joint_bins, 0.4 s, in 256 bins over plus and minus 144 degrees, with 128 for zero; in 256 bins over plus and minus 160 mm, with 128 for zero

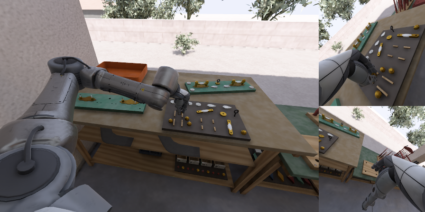R joints 16 136 -14 127 109 -36 36, 501 -451 254, 0 0 -100, 100 0 0, 104, tips 9 -10 133, 25 112 135, 7 113 135, -11 113 131. L joints 72 70 -73 135 50 -72 78, 583 181 77, 0 0 -100, -98 18 0, 4, tips 17 -41 134, 26 -62 136, 7 -61 136, -11 -46 60. Torso joints 572. Base. Head 29 39. Camera 129 42 483, 68 38 -63, 49 -87 0

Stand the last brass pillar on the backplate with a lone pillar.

128 128 128 128 128 128 128 255 128 128 128 128 128 128 128 128 128 128 128 128 128 138 129 128 133 135 122 0 128 128 128 128 128 128 128 128 128 128 128 128 129 128 128 128 128 128
